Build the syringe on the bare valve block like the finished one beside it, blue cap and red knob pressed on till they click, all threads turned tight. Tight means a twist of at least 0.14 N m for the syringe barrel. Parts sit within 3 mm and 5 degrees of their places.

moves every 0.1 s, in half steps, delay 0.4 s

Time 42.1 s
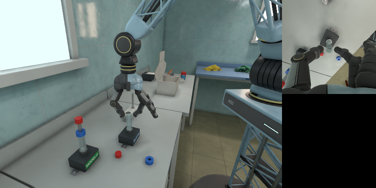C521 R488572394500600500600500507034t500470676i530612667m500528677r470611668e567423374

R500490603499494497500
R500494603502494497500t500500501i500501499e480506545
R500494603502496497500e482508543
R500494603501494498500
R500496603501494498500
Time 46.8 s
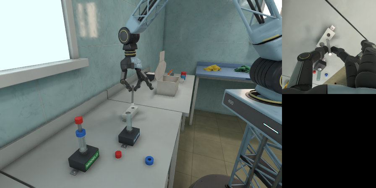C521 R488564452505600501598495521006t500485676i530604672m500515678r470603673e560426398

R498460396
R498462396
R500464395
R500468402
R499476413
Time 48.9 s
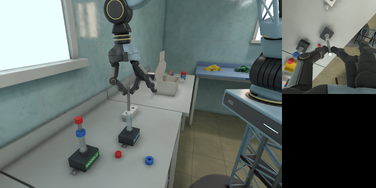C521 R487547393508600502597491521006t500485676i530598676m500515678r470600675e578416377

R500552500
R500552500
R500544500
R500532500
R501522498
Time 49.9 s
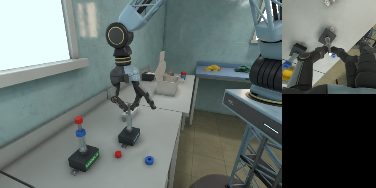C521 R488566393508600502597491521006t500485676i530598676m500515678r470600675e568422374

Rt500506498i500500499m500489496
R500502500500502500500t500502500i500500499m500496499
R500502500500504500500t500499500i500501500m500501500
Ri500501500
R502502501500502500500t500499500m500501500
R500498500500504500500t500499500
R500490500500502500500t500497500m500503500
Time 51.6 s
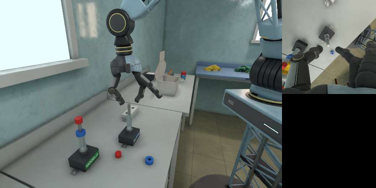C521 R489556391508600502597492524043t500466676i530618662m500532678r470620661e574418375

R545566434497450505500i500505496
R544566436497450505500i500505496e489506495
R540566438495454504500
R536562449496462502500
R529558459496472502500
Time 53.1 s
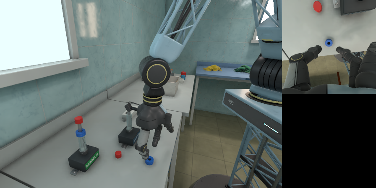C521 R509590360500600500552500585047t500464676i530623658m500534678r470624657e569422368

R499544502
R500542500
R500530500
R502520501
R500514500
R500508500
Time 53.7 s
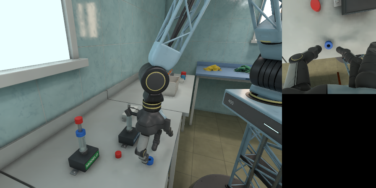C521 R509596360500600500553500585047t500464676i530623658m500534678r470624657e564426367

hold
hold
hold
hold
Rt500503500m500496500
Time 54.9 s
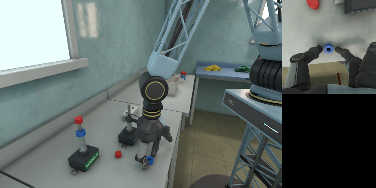C521 R509602360500600500553500585039t500467676i530623658m500530678r470624657e560429366

Rt500505500m500495500
Rt500502499i500501499m500497499
Rt500506498i500499501m500490497r500497503
Rt500510496i500495505m500484493r500493506
R499496502t500512496i500491507m500482493r500493506
R499484502t500513496i500491507r500492506
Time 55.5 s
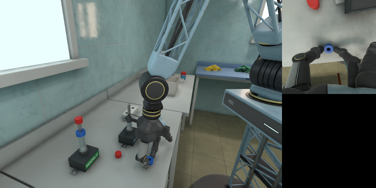C521 R509601360500600500553500585028t500472676i530623658m500524679r470624657e560429366

R500460500i500492506r500492506
R499436502i500492505r500492506
R495416508i500492505r500492505
R488404518i500492505r500492505e566456534
R481402533i500492505r500494504
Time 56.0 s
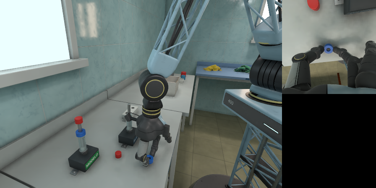C521 R509599360500600500553500585026t500473676i530614665m500522678r470616664e561428366

R471408548i500493504r500493504
R462420559
R456428567r500497501
R453434572i500498501r500498501
R454436575i500498501r500497501
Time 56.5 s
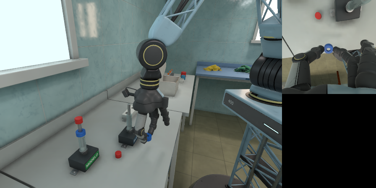C521 R506576365500600500553500585026t500473676i530603673m500522678r470605672e577418373

R457442570
R458450564
R467466550i500498500r500496501
R478486534
R489498517
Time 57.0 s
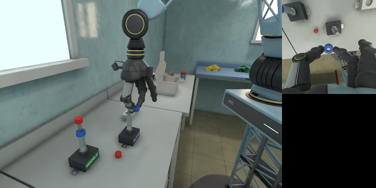C521 R495557384500600500553500585026t500473675i530599675m500522678r470599675e583414381

R496502507i500498501
hold
hold
hold
hold
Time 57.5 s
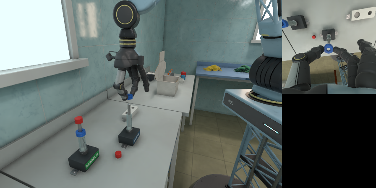C521 R488551393500600500553500585026t500473676i530596675m500522678r470594676e581414385

R502512501t500522492i500505498m500468486r500505498
R502524501499502502500t500535483i500506497m500451470r500506498
R502530501t500541478i500503499m500443461r500503499
R502526501500500500500t500541478i500499500m500443460r500499501
R501524498i500497501r500497501
R498524499t500539479i500497501r500497501
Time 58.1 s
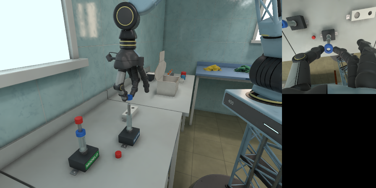C521 R488553394500600500553500585025t500474675i530597676m500522677r470596675e580414385

R500530500i500498501m500442460
R502536501
R500546500
R500550500
R500542500
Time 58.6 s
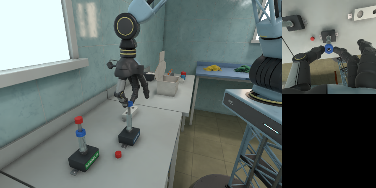C521 R488560394500600500553500585023t500475675i530596675m500522677r470596676e576416384

R502528501
R502520501
R502520501
R502526501
R502530501
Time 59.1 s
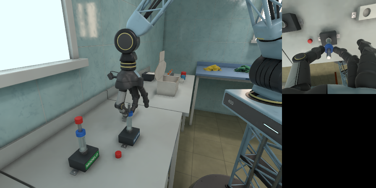C521 R488571394500600500553500585023t500475675i530595676m500522677r470595676e569420383

R502530501
hold
Rm500443462r500499501
hold
R502524501
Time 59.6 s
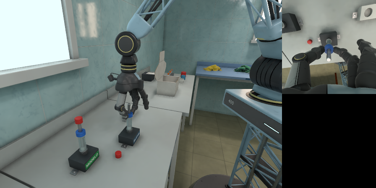C521 R488573393499600500553500585023t500475674i530595676m500522676r470595676e568421383

R502516501
R502508501
R502500501
R502494501
R502494501
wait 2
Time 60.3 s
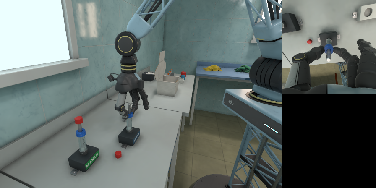C521 R488573393500600500553500585023t500475674i530595676m500522676r470594677e568421383

Rt500522491m500467485
R502494501499502502500t500501500m500499500
R500494500499504502500t500499500m500500501
R500496500500504500500m500501500
R500498500500504500500t500500499
R500498500m500500499
R500490500t500496499i500502499m500504499r500502499
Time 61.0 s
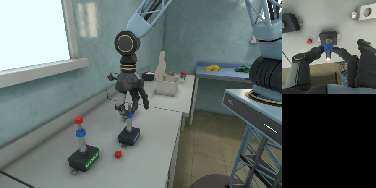C521 R488572394500600500554500584025t500473675i530595676m500522677r470594677e569421383

R500480500t500493500i500515492m500509500r500516492
R500464500t500492501i500517491r500523487
R500448500500498500500t500496501i500516490r500522486
R499436497500490500500t500499501i500516489r500515489
R498432492501478498500i500513490r500509492
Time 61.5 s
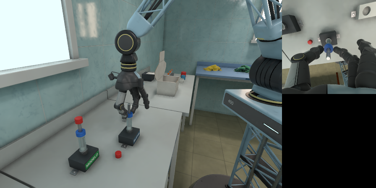C521 R488571394500600500556500583030t500471675i530595676m500524677r470594677e569420383

R492450476501460498500i500510492r500505496
R484472459501444498500r500504496
R482494450501434498500i500504496
R482506450501430498500
R486512452503430499500e481508504
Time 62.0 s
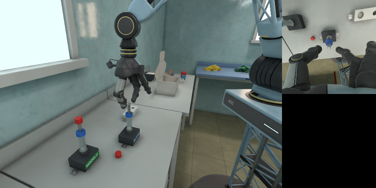C521 R488557393500600500549500587044t500465676i530620661m500532678r470620661e578416384

R485516454502432501500i500505496
R485520454500432500500i500503497
R485530457500432500500i500503497
R485548457501438503500i500501499
R487562461501448503500
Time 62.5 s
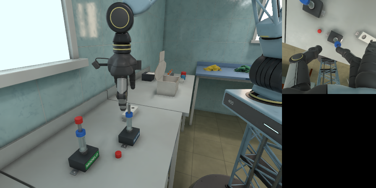C521 R484555381500600503491497600044t500465676i530622660m500533678r470624657e576416383

R493582471500470500500
R495596482500490500500
R497596493
R501582498499500502500
R502558501
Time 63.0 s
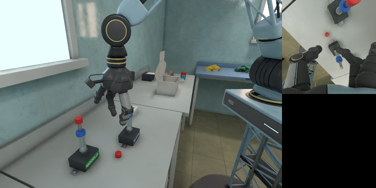C521 R480565369498600503437496578044t500465676i530625656m500533678r470624657e568421383

R500534500
R500516500
hold
hold
hold
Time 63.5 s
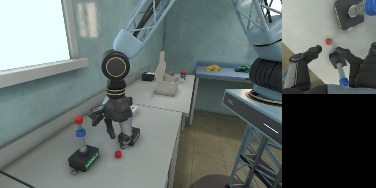C521 R479587367498600503433496574044t500465676i530625657m500533678r470624657e554431380

R500500500
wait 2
R500508500
R500520500t500506499i500497502m500492499r500498502
R497536501t500501500i500499500m500500501r500501500
R497544501t500504499i500499500m500495499r500500501
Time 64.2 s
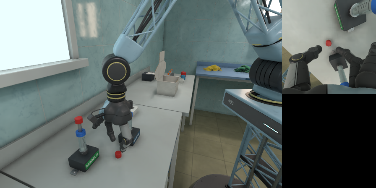C521 R479589367497600503433496575044t500465676i530625657m500533678r470624657e553432379

R500540500t500499501i500502499m500502501r500501499
R500530500
R502520501r500501499
R500514500t500499500
R500508500
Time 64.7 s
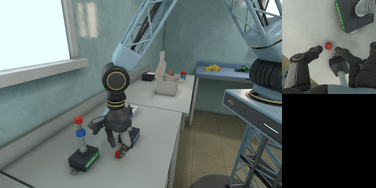C521 R478597367498600503433496575038t500468675i530623657m500529677r470624657e549435378

hold
hold
hold
hold
Rt500503500m500496500
Rt500505500m500495500
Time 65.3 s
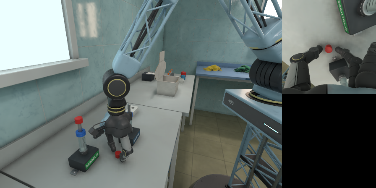C521 R479601367498600503433496574040t500467676i530624657m500531678r470625657e546438378

Rm500495500
Rt500505500m500495500
Rt500505500m500495500
Rt500505500m500495500
Rt500505500m500495500
Rt500505500m500495500
Rt500505500m500495500
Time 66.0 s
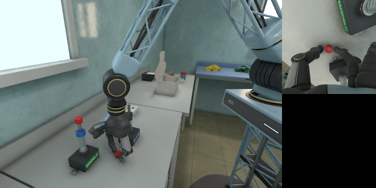C521 R479601367498600503433496574031t500471676i530624657m500525678r470625657e546438378

Rt500501500m500499500
Rt500504498i500499501m500493497r500498502
Rt500508497i500495504m500486494r500493506
Rt500512495i500491507m500482492
Ri500492507r500493506
R500496500i500492506m500484494r500492506
R500486500t500511497i500492506r500492506
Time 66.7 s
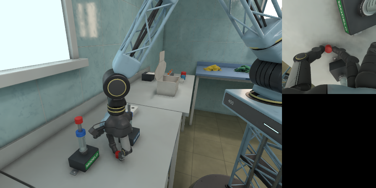C521 R479601367498600503433496575021t500475676i530624657m500519679r470625657e546438378

R500466500i500492505r500492506
R500444500i500492505r500492505
R501422503i500492505r500492505
R502408504i500492505r500495503e553454521
R504402512r500495503
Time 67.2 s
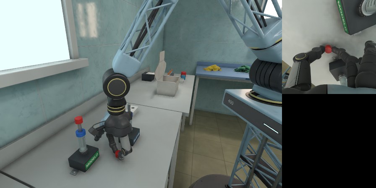C521 R479600367498600503433496575018t500476675i530613667m500518678r470614666e546438378

R506404523
R510410535
R516416549
R520424561
R523434570
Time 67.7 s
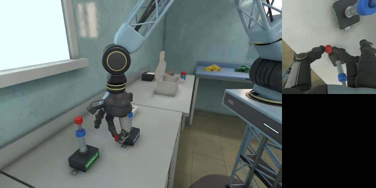C521 R479579368497600503433496575018t500476676i530601674m500518678r470604672e559427382

R523444570
R521454564
R516470549
R511488531
R506500516
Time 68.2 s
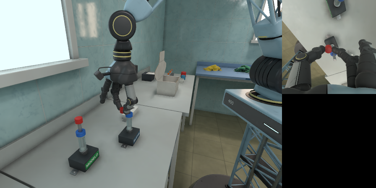C521 R484558382497600503433496575018t500476676i530600675m500518678r470602674e575417389

hold
R501500503
hold
hold
hold
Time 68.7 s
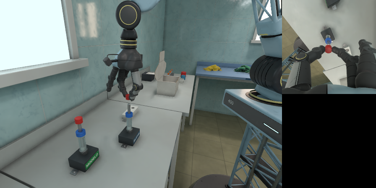C521 R488551393497600503433496575018t500476676i530600675m500518678r470602674e582413393

R499512502t500521491i500503498m500469484r500501499
R499522502498500499500t500534483m500451469r500502498
R499526502t500540477i500501499m500444459r500500499
R500524500i500498501r500497501
R500522500i500497501m500444459r500494503
R500520500i500496502r500494503
